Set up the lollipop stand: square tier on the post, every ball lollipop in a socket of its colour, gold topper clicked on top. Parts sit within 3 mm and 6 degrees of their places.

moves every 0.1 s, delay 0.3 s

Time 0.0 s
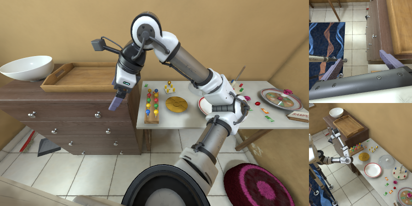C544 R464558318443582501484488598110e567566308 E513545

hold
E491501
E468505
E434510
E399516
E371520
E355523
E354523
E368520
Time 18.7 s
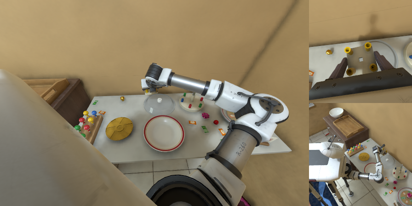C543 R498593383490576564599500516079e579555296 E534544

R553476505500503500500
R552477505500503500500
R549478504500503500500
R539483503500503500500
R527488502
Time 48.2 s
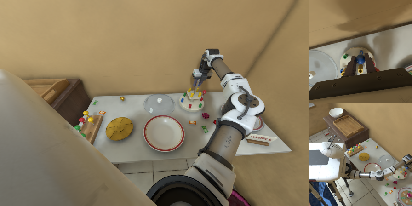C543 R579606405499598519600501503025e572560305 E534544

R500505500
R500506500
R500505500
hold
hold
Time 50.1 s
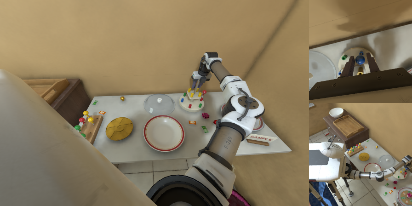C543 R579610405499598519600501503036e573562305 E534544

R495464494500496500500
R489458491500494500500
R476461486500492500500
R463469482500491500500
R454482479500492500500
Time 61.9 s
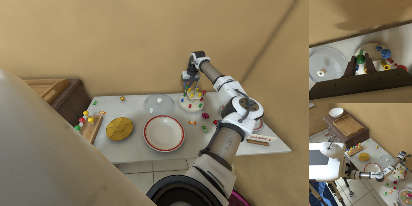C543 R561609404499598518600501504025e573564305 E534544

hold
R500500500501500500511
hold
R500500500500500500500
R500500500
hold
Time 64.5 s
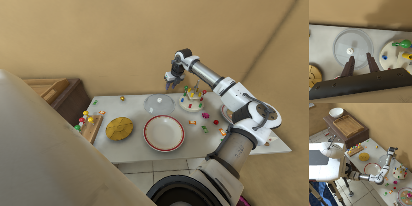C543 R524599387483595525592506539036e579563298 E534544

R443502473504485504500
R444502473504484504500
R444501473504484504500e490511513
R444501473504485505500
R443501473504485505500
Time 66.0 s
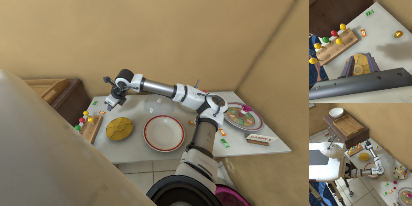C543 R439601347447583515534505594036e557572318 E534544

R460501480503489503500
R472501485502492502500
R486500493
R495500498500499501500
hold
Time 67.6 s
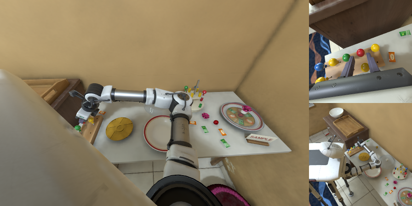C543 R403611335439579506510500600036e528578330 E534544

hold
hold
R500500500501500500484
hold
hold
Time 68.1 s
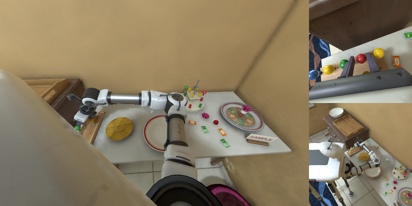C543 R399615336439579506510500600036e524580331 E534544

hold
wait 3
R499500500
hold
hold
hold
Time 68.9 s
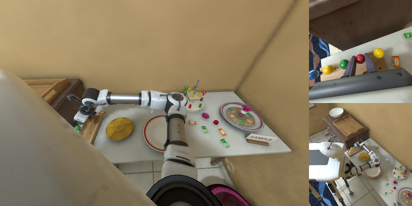C543 R399615336439579507510499600026e524580331 E534544

R500489500
R500476500
R501463500
R503457501499501500500
R511454503499505500500
R521456506499509499500
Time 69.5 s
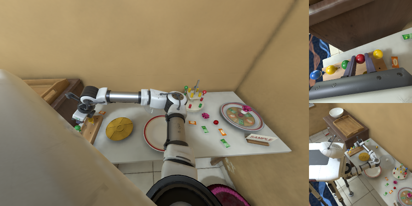C543 R399611336439579507510499599026e524577331 E534544

R537466509500513499500
R549478512500517500500
R557491514499520500500
R559498514499520499500e549497482
R560503514499520499500
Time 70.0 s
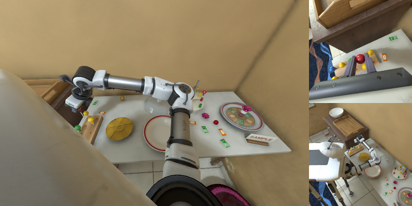C543 R407590338440579513521500598026e529565329 E534544

R561504514499520499500
R561504514499520499500
R560504513499520499500
R560504513500520499500
R561504514500520499500
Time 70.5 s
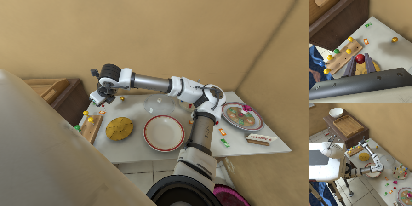C543 R437588344448579531553501585026e554563319 E534544

R561504513499520499500
R562504513499520499500
R562503513499520499500
R562503513499520499500e527505466
R561504512499520499500
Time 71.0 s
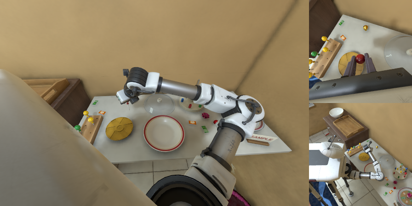C543 R470590351464581547581501559026e578563299 E534544

R561504512500520499500
R562504512500520499500
R562504512499520499500
R562504512499520499500
R561503511499520499500
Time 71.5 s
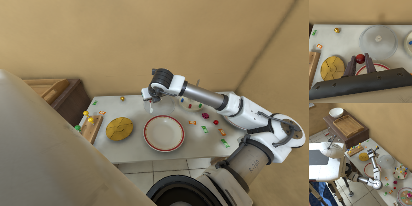C543 R498592356481581555595501531026e588565285 E534544

R562503511500520500500
R562504511500520499500
R561505512500520499500
R559507514499519499500
R555511518499517499500
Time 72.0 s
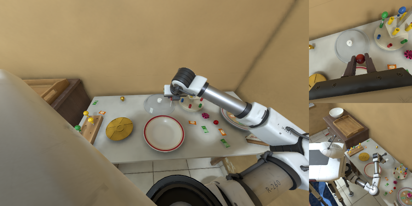C543 R530594362501582557600501497026e595566270 E534544

R548514521500514499500
R533514521500509499500
R519513518500505500500
R507508511
hold
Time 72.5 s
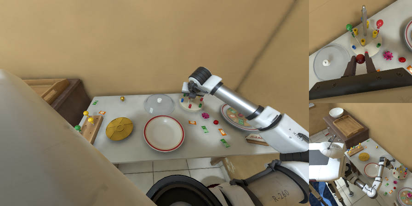C543 R558598369519583553594499467026e597567265 E534544

hold
hold
hold
hold
R500501498501500500500
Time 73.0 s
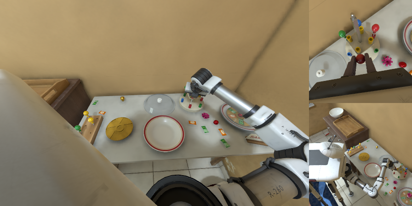C543 R564602374522583552593499462026e596569267 E534544

R501502497502500500500
R501504497
R500505499
R500506500
R500506500
R500506500
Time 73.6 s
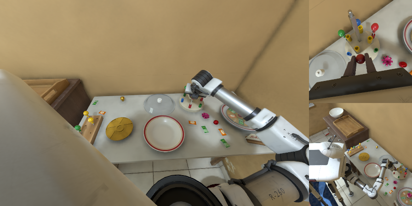C543 R564603373522582553593500462026e597570265 E534544

R500506500
R500506500
R500506500
R500506500
R500506500
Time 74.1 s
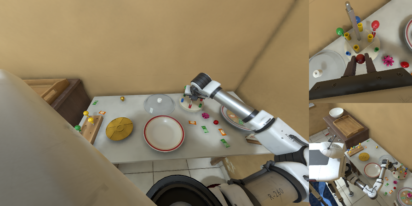C543 R564606373522582553593500462026e597571265 E534544

R500505500
R500505500
hold
hold
R500500500
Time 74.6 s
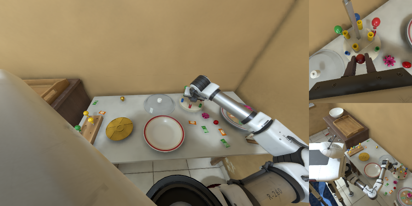C543 R564609373522582553593500462026e597573265 E534544

hold
hold
R500500500500500500511
hold
hold
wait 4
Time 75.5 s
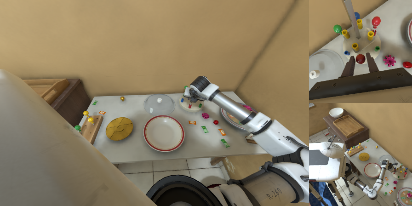C543 R564609373522582553593500462037e597573265 E534544

hold
R497493495500496500500
R493485490500492500500
R486478484501488500500
R478478482501484501500
R469482482500481501500
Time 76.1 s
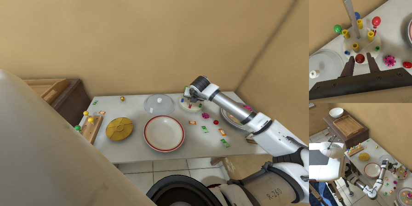C543 R563609372521582554593500464037e597573264 E534544

R462486483500480501500e501504495
R456491485500480500500
R453496486500480501500
R450499487500480501500
R449501486501480501500
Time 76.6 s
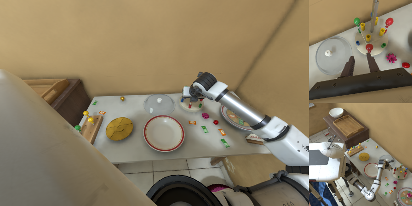C543 R549598363503581558600501494037e599572258 E534544

R447502486501480501500
R447502487500480501500
R447502487500480501500
R448502486500480501500
R448502486501480501500
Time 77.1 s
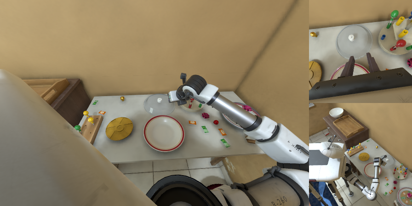C543 R526598358484580557597501525037e598574263 E534544

R448502486501480500500
R448502486500480500500
R448502485500480501500
R449502485500480501500
R449502485501480501500
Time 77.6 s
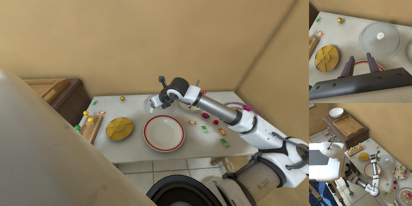C543 R500599351465580549582502557037e594575275 E534544

R449502485501480501500
R449502485500480501500
R449502485500480501500
R449501485500480501500
R450502484501480501500e466504534
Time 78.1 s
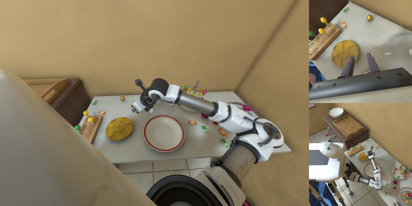C543 R474600344450579534558501582037e585576292 E534544

R450502485501480501500e462507534
R450502484501480501500
R450502484500480501500
R450501484500480500500
R451502485501481500500
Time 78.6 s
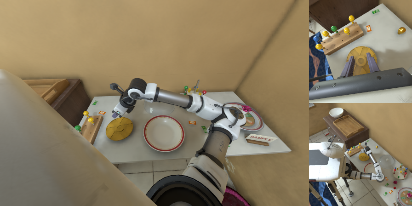C543 R448601337440579515526501597037e569577310 E534544

R453501485501481501500
R456501486501482501500
R465501489500486501500
R476501493500491501500
R489501497500495501500
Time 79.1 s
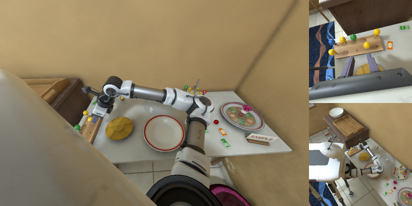C543 R423601329438578495492500600037e546578324 E534544

R496500499
R500500499500500500500
hold
hold
hold
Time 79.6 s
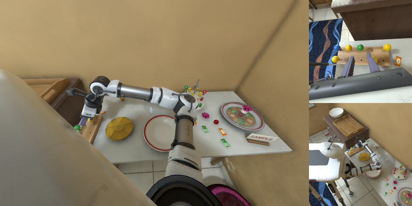C543 R412602326439578485476500597037e535579328 E534544

R492508499
R483517497
R475525495
R474526494
R478522495
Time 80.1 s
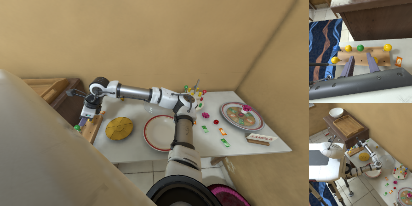C543 R409605325439578485477500597037e532580329 E534544

R485516496
R492508498
hold
hold
R500499500500500500484
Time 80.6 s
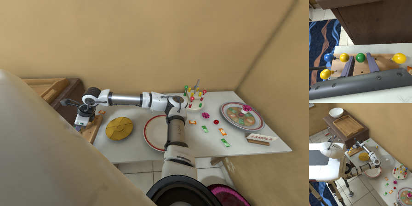C543 R400614323439578485477500597037e525583330 E534544

hold
R500500500
hold
hold
hold
R500489500
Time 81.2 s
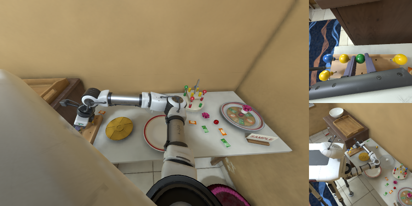C543 R399614323439578485477500597025e524583331 E534544

R500478500
R500470500
R504471501500502500500
R517476505500506499500
R532482509500510500500
R545489513500514500500e545496490
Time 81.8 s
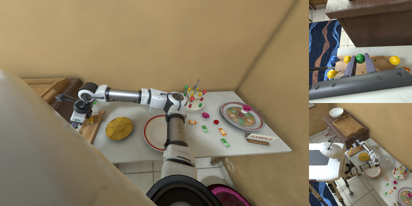C543 R400604323439578486478500598025e524577331 E534544

R553493515500516500500
R558496516500518499500
R559498516499518499500
R559498516499518499500
R558498516499518499500
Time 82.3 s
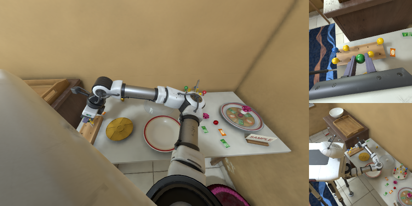C543 R419600328437578499498500600025e540576327 E534544

R559498516500518499500
R559498516500518499500
R559499516500518499500
R559499516499518499500
R560499516499517499500e534506458
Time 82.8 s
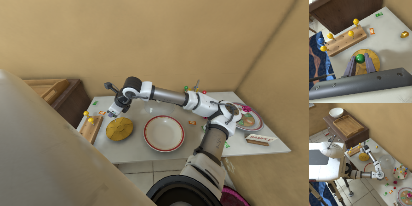C543 R449599336441579518530501595025e567575311 E534544

R560498516500517499500
R560498516500518499500
R560498516500518499500
R560499515499518499500
R560499515499518499500
